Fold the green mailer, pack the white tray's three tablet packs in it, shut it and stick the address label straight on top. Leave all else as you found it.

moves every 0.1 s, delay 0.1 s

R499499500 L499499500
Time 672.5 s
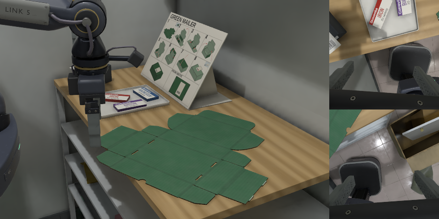C524 R466595436500600500515500401110e390522425 L425591595500600500515500401110e349521579

B502496505
B508486518
B516474535
B524464549
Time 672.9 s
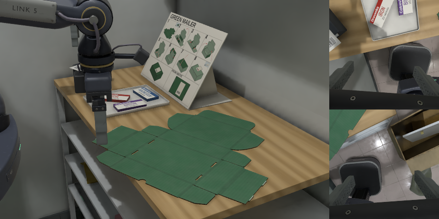C524 R471594437500600500518500402110e393522424 L423591595500600500518500402110e349521576

B529457559
B530453563
B530453564
B527459556
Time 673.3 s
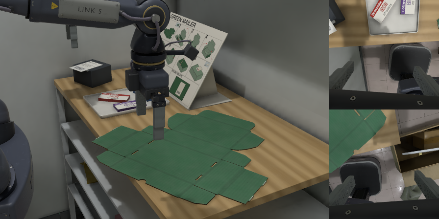C524 R499595444500600500538500407110e428522416 L421591589500600500538500407110e351521555

B523466547
B515477532
B506489515
hold
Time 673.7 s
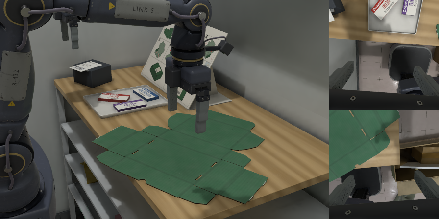C524 R513595450499600500547500412110e444522415 L421591586500600500547500412110e354521546

hold
R500500500
hold
L500500499
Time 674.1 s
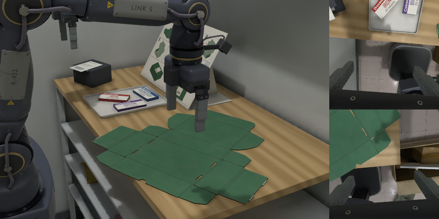C524 R512595450500600500547500412110e444522415 L420591587500600500547500412110e354521546

hold
hold
hold
R504509505501497499479 L511510484501497499477
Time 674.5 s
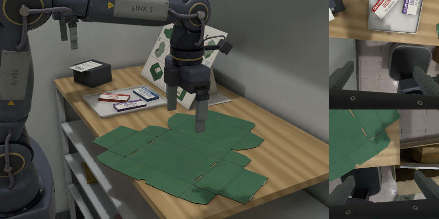C524 R512595450500600500547500412110e444522415 L420591586500600500547500412110e354521546

R509519510501494499460 L523520469501494499460
R512524512501493499460 L527524463501493499460
R512523512501494498460 L527523464502493498460
R511522512502494498460 L526524463502493497500
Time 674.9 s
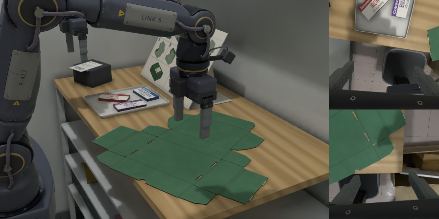C524 R517604455501600501555501416074e450524418 L431601572501600503556501417096e358521548

R510522511502493498460 L526523463501493498460
R511523511502493498460 L527523463501493498460
R511523512501493498460 L527524463501493498460
R511521512501494498472 L526523464501493497460
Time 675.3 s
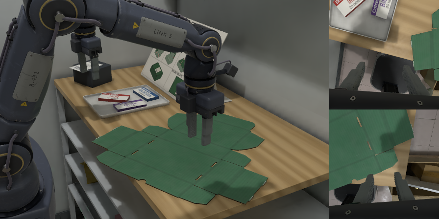C524 R522615461503600504563501423023e457527422 L443612556503600505564502423055e369522552

R511522512502494498477 L526523464501493497460
R511523512502493498500 L527524463501493498460
R511522512501493498500 L527524463501493498500
R511522512501494498500 L526523464501493498500
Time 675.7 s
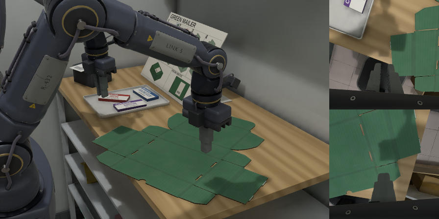C524 R527625466505600507571501429000e464531426 L456622540506600508572501431000e387524553

R511522512502494498500 L526523464501493498500
R509523510502493498500 L527524464501493497500
R507524509502493498500 L525524465501494497500
R506525508501493498500 L522529469501495498500
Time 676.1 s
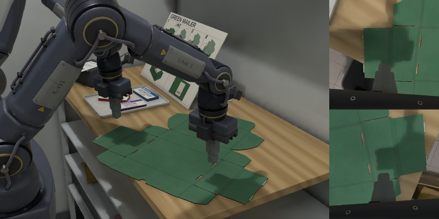C524 R532635471507599510578501437000e472536429 L467633524508599510579500438000e406528545

R506525507501494498500 L519534474501496499500
R504523505501497498500 L511530485500498499500
R501520502 L503523495
R499517501 L500518499
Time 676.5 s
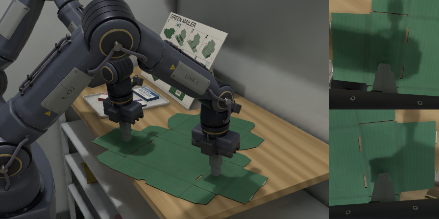C524 R534645473508599511581500441000e476540431 L473645517508599511581500442000e418533539

R499513500500500500500 L499514500
R499508500 L499507501
L498505501
hold
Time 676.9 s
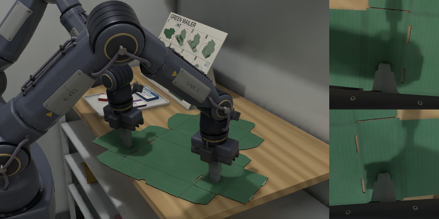C524 R534649473508599511581500442000e479542432 L474649517509599511581499441000e421535538

hold
R494503496500504500500 L502504508500504501500
R489503493500508500500 L505503516500508501500
R485503493500510501500 L508503522501509500500
R484503495500510501500 L509503523501510499500
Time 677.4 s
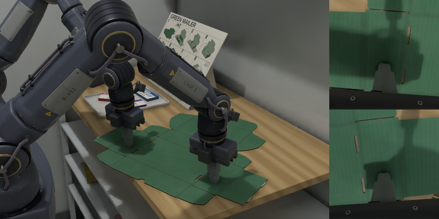C524 R532649472510599511576500436000e476540431 L475649520509599510576500435000e421536542

R484503498499510501500 L510503525501510500500
R483503501499511501500 L511503527501510500500
R482503504500510501500 L511503527501510499500e501509520
R482503506500510501500 L511503528501510499500
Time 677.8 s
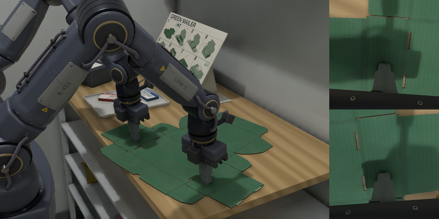C524 R527649471512599509565499424000e473537433 L480649529510599509566500425000e421539550

R483503508500510501500 L513504529501510500500
R483503511500510501500 L513503528501510500500
R483503514500510501500 L514503531500510499500
R484501515500510502500 L515501531500510499500
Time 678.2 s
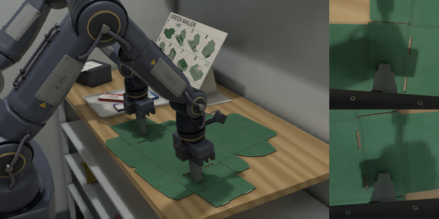C524 R520649474513599507553499415000e469534438 L486649541511599507553500415000e420543558

R499489510499506503500 L515489527500506502500
R516477505498502504500 L517478525499502504500
R533480502498500504500 L523481527498500504500
R543493502498500504500 L529494534498500505500
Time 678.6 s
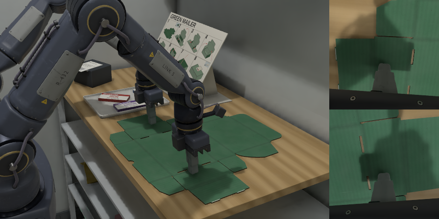C524 R524643478509599504547500412000e471536440 L493643553508600504547500412000e422548563

R546501502498500504500 L532502537497500506500
R547501502498500504500 L530502535497500505500
R547501501498500504500 L517500522
R544501502498500503500
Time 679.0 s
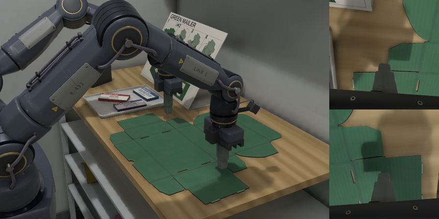C524 R544643479502600501547500412000e483550446 L506644568500600499547500412000e431562565

R527500501499500501500
R508499500
R500498500 L499499500
hold
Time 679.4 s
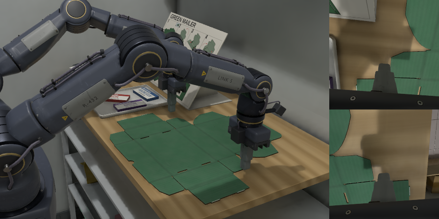C524 R554644480500600500547500412000e488556448 L507644569500600500547500412000e431561565

R500501501 L499501500
R501509504500499500500 L494509499500498500500
R502516506500497500500 L489517499500497500500
R501516504501497499500 L491517499500497500500
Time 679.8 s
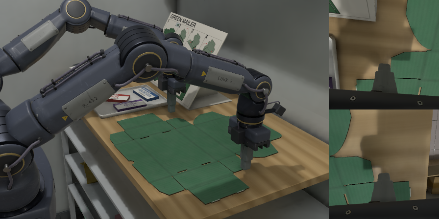C524 R554647481500600500548500412000e489559449 L505647569500600500549500413000e431561566

R499511502501498499500 L497511498500498500500
R495504506 L503504493
R492500512 L506501488
R494500510 L505501489
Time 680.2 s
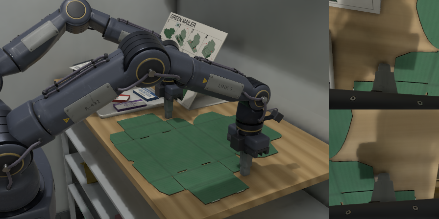C524 R554650483501600501550500414000e489560451 L505650567500600500551500414000e432562565

R497499503 L502500494
R497493504503499502500 L502494494496500498500e498503506
R496486505506499504500 L503488493493500496500
R495482507508500504500 L503483492492500495500
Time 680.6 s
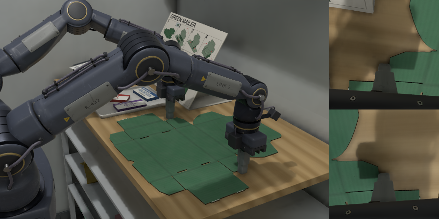C524 R553649484499600502551502414000e489559449 L505649566500600498551498414000e431562566

R494483508508500504500 L503482491492500495500
R494484509508500505500 L504484490492500495500
R495486508507500504500 L504487491493500496500
R501493496502500501500 L497492503498501498500
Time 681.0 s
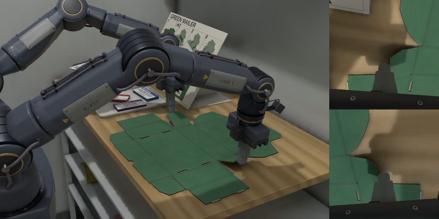C524 R552642486493599512550514414000e489558445 L506642564507599488551487415000e427560569

R508501484498500499500 L490500514502501501500
R507516486497500498500 L492516513
R501528496499500499500 L497528503
R497521504 L501522496
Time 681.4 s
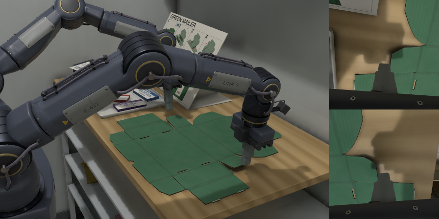C524 R554646482494599511550512414000e491561445 L504646568506599489550487414000e427562571

R495505506 L503505493
R494492507503500501500 L503493492497500498500
R494487507506500503500 L503487492494500496500
R494484510508500504500 L505484490493500495500
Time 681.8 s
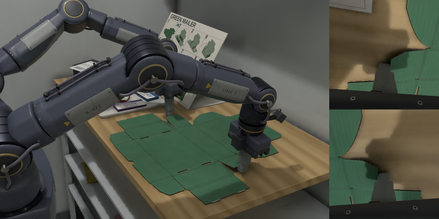C524 R553648485493599514550515415000e491561444 L506648565508599486550484415000e427562571

R492482513507500504500 L507483487494500496500
R489483517505500504500 L509483482495500497500
R487485522504500503500 L511484478495500498500
R486488523504500502500 L512488475496500498500
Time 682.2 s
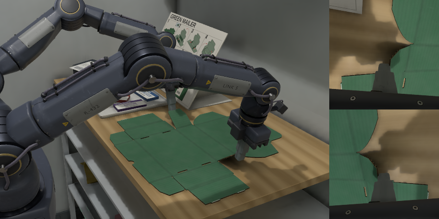C524 R550640490487597522549525416000e490559444 L509640560513597478549475417000e426561571

R485489523504500501500 L513490476497500498500
R485495522502500501500 L513495477498500498500
R485500523501500501500 L513500476
R486505522499500500500 L512505478501500500500e514510489
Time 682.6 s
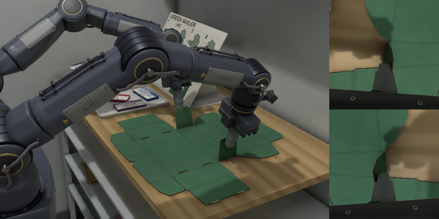C524 R545637499486596526548529417000e488557446 L514637551515596475549471418000e429561568

R487509520497500498500 L510509480503500502500
R489514518496499497500 L509514482504500502500
R491517515496500497500 L508518485505500502500
R493521511495500497500 L506522489505500503500
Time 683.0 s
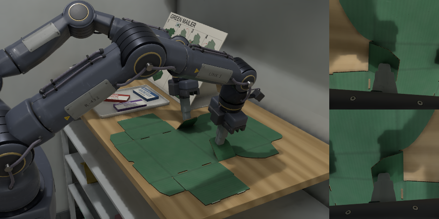C524 R539642509488597521549524416000e487557453 L520642542512597479549476416000e437566559

R494522507494500497500 L503522492506500503500
R496513504 L501513496504500502500
R498504501499500499500 L499505498
R499493499498500499500 L498493500502500502500
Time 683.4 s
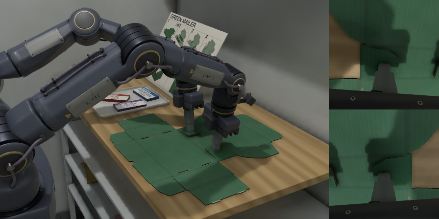C524 R538648511492599515550517415000e486558458 L521648539509599486550483415000e441569555

R501479495496500498500 L496480504504500503500
R505469490497500498500 L493469510
R506467486 L490467513
R508470483 L489470516
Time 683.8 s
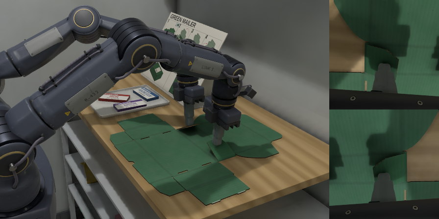C524 R539639508494599511550512414000e483553456 L519639542506599490551488415000e438563555

R507474479 L486474517
R495481470499500499500 L471481511501500501500
R480489461497500499500 L455489503502500501500
R472498457497500498500 L448498498503500501500e465469514
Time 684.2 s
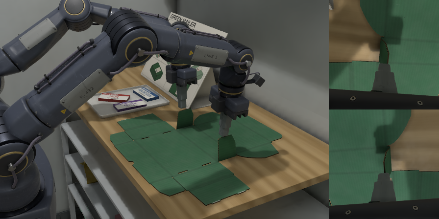C524 R539630497495599510550511414000e479544447 L510630547505599491551489414000e428551560

R470507457497500498500 L448507496503500502500
R470512457497500499500 L448512495503500503500
R470512459497500499500 L449512495502500502500
R470512458497500499500 L448512495502500502500
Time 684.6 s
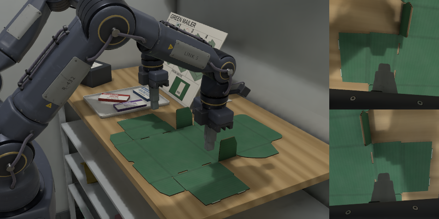C524 R528632480497600506550507414000e472536438 L490632546503600495551494414000e417543562

R471512459497500499500 L449513495503500502500
R472517460497500499500 L451517495503500502500
R475520465497500498500 L457520495502500502500
R483523477 L471523497
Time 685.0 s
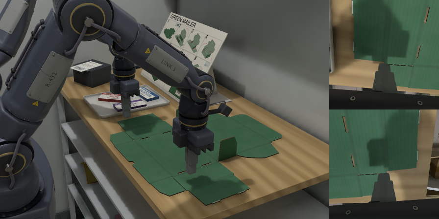C524 R514640460500600501550501414000e463530428 L466640543501600499551499414000e404534562

R492523490 L487523499
R497521497 L496522500e512510504
R499515500 L499515500e510509504
R499508500 L498508499
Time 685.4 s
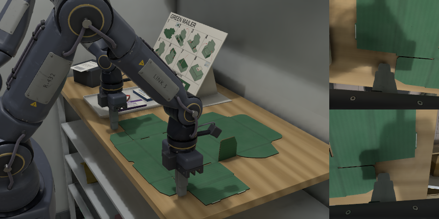C524 R511650456501600500550500414000e467532429 L460650543500600500551500414000e408537563

hold
hold
R496501505 L503502491
R493500508 L507501485
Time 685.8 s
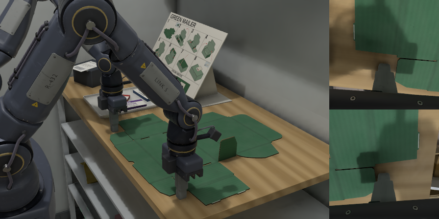C524 R511650456501600500550500414000e467532430 L460650543500600500551500414000e408537562

R494500508 L507501486500501500500
R497499504 L502500493
R497493504504500502500 L502494494496501498500
R497487505507500504500 L503487493493501496500
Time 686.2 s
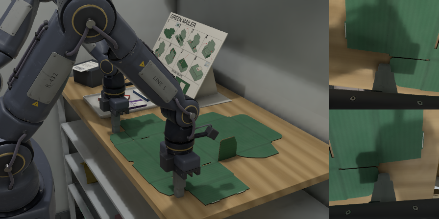C524 R510650458501600500550499414000e466532429 L462650540499600501551501414000e409537561

R495483507508499504500 L504482493492500495500
R495483508508500504500 L504483492492500495500
R494484509508500505500 L505484491492500495500
R495487508507500504500 L504486493493500495500
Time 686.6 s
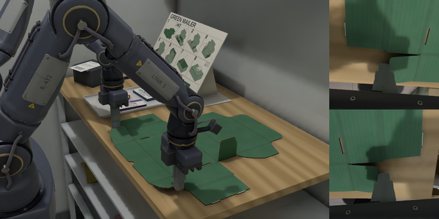C524 R509643459495599510550511414000e463530424 L463643538505599491550489414000e402535564

R501493496502500501500 L497492504498500498500
R508500485498500499500 L491500516502500501500
R507515487497500499500 L492516513503500501500
R501528496 L497528503
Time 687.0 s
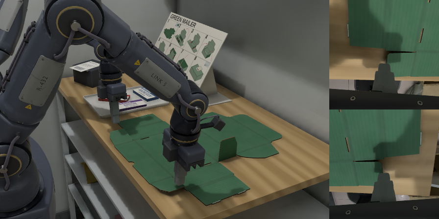C524 R511642456494599511550513414000e464531423 L461642541506599489550487414000e400535566

R497522503 L502521496500500500500
R495505507501500500500 L503505493
R494492508504500501500 L503493492497500498500
R495487507506500503500 L503488492494500496500
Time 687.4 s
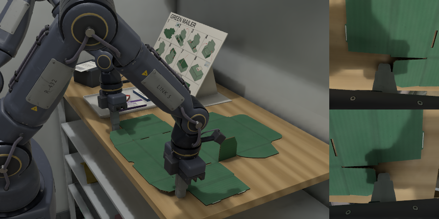C524 R510649458493599512550513414000e467533424 L462649539506599489550487414000e404537566

R494484509507500504500 L505484491492500495500
R492483513507500504500 L507483488493500496500
R489483517506500503500 L509483483495500497500e496501503
R487486521504499502500 L512485479496500497500
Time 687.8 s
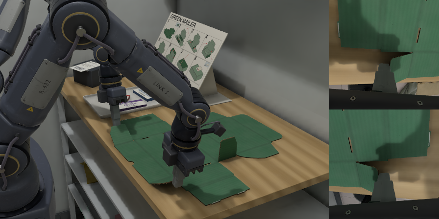C524 R508641461489597521549524416000e464531420 L464642536511597480549477416000e399536568

R486488523503500502500 L513488477496500498500
R486489523503500502500 L513489476497500498500
R486495522503500502500 L512495477498500498500
R485500523 L512500477498500498500
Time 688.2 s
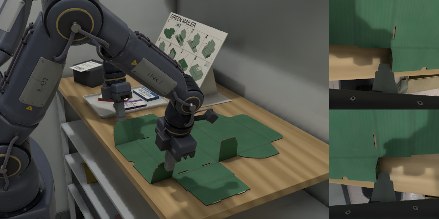C524 R503637470486596525548528417000e462530421 L469637527514596475549472417000e402536567

R486505523500500499500 L512505478500500500500
R488509520497500498500 L511510480503500502500
R489514517496500497500 L510514482505500502500
R490518515495500497500 L508518485505500502500
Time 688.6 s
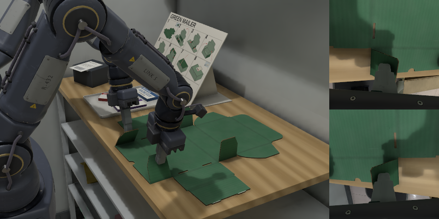C524 R497640480487596523549526417000e463530428 L475641517513597477549474417000e413539560

R493521511495500497500 L505521489505500503500
R495522508495500497500 L503521493505500503500
R497513503497500498500 L501513496504500502500
R498504501498500499500 L500505498
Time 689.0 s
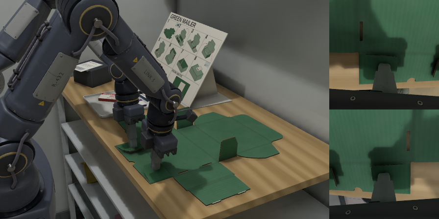C524 R494648484492598516550518415000e466531436 L478648513509598485550483415000e421541553

R499493499497500499500 L499493501502500501500
R501479495496500498500 L497480504503500502500
R504469489 L493469509503500502500
R506468486 L490469513
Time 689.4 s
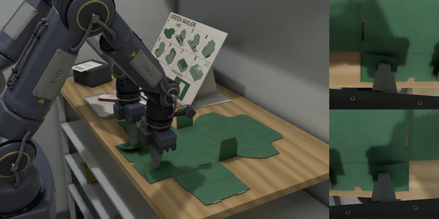C524 R495642483494599511550512414000e460528433 L477642514506599489550488414000e417537552

R509472484500500500500 L490472516
R510475486500499500500 L490475517500500499516e477490511
R511483500502492499500 L491484511502500497500e483492505
R512492516504485498500 L494494504505500496528
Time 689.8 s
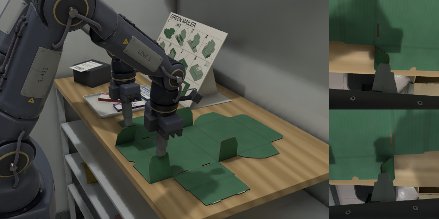C524 R500630477494599512552513415000e457526428 L473631521507599490550488414000e407533556

R512499523504483498500 L496499501506499495500
R512501525505483498500 L496499500506499495500
R511504524505483498500 L495499501506499495500
R511506523505482497500 L496498500507500495500
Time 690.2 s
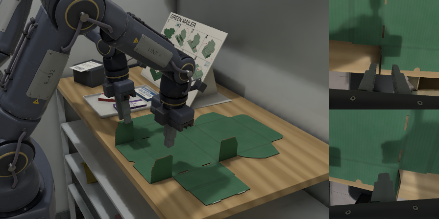C524 R505630487493598517572517432000e463530432 L471630522514599499550492414028e404529552

R511508523506482497500 L496499500507500495500
R511509522505483498500 L496499501506500495500
R511510522505483498500 L496498501506499494500
R511509523505482498500 L495498500506499494500
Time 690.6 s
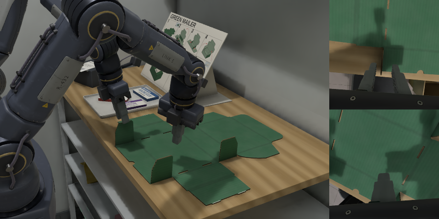C524 R510634497491597522588518456000e472536436 L470630522522597509550497414028e401526547

R511509523505482498500 L495498500506500495500
R511510523506483498500 L496500501506500495500
R509513521506483498500 L498506501
R507516518505483497500 L499512499
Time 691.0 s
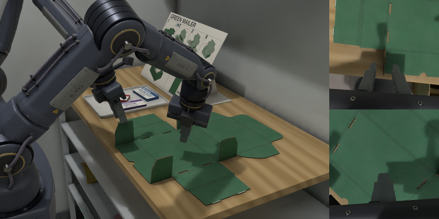C524 R515639507487595527597519482000e480545440 L469630522529594517551500414028e401525544

R504520516505483497500 L500516500
R502522511505484498500 L499516500
R499520507503490499500 L499516499
R498516505501497499500 L500515499
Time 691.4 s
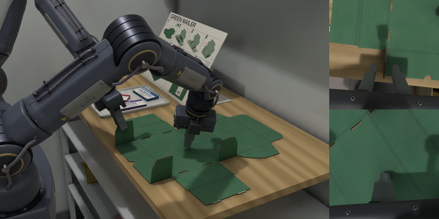C524 R517648513482594530598516508000e486553443 L469637522529594517551500414028e406527542

R498510503 L499509500
R498510503500500500500
hold
hold
